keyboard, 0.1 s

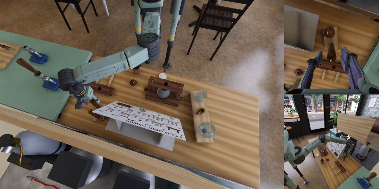R -309 706 260, 0 100 0, -100 0 4, 55. Base. Camera 843, -3 92 39, 100 3 0

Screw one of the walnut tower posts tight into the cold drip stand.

> f4
